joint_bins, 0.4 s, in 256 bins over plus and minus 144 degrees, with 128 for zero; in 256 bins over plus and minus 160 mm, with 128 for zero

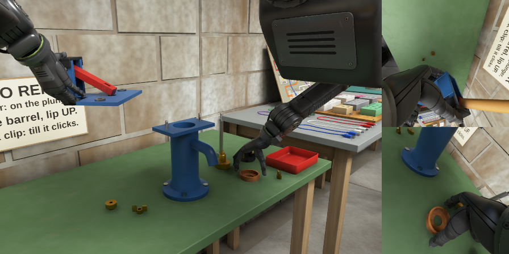R joints 51 50 -104 103 8 -35 71, 426 -158 29, 0 0 -100, 88 48 0, 78, tips 12 -6 104, 20 85 105, 5 85 105, -8 34 56, -18 33 50. L joints 99 88 -110 109 119 -37 144, 517 334 349, 75 -66 -7, 12 3 99, 81, tips 13 10 103, 19 -95 102, 4 -94 105, -9 -96 100, -24 -82 89. Torso joints 801. Base. Camera -193 462 414, 81 -52 -27, -55 -84 -2

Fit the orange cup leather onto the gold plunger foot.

128 127 127 126 126 129 130 247 128 128 128 128 128 128 128 128 128 128 128 128 128 128 128 128 128 128 128 128 128 128 244 128 128 128 128 128 128 128 128 128 128 128 128 128 128 128 128 128 128 128
